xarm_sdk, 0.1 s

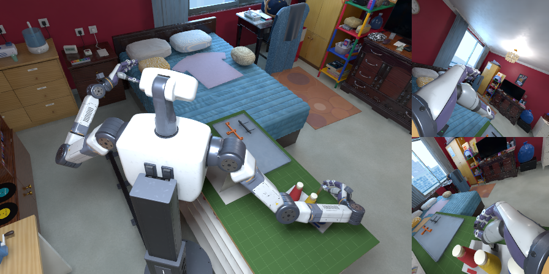R 321 -703 189, 56 68 -48, 76 -65 -2, 7, tips 15 34 124, 23 55 125, 6 56 125, -10 40 60, -20 37 55. L 523 319 557, 47 -87 -16, -83 -37 -42, 96, tips 15 12 123, 21 -106 124, 4 -106 125, -13 -107 122, -28 -104 102. Base. Camera -552 -243 1276, 69 12 -71, 21 -98 3
right.set_servo_cartesian([321.0, -703.0, 188.9, -177.1, -61.3, 47.2])
right.set_gripper_position(60)
right.move_thumb(14.6, 33.6, 123.9)
right.move_index(23.3, 55.2, 125.2)
right.move_middle(5.6, 55.7, 124.7)
right.move_ring(-10.0, 39.6, 59.8)
right.move_little(-20.3, 37.2, 55.1)
left.set_servo_cartesian([523.2, 318.8, 556.9, -111.2, -63.0, -132.2])
left.set_gripper_position(850)
left.move_thumb(15.0, 12.0, 123.1)
left.move_index(21.1, -105.6, 124.2)
left.move_middle(4.0, -106.2, 125.3)
left.move_ring(-12.6, -106.9, 121.5)
left.move_little(-28.1, -104.4, 102.2)
base.move(0.0, 0.0, 0.0)

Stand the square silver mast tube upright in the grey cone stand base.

right.set_servo_cartesian([321.3, -703.2, 188.3, -177.5, -61.1, 47.2])
right.set_gripper_position(0)
right.move_thumb(16.7, 52.0, 117.4)
right.move_index(21.4, 45.4, 121.3)
right.move_middle(5.2, 47.0, 120.6)
right.move_ring(-10.4, 39.9, 59.2)
right.move_little(-19.6, 37.1, 55.4)
left.set_servo_cartesian([523.4, 318.7, 556.9, -111.3, -63.0, -132.2])
base.move(0.1, 0.1, 0.0)
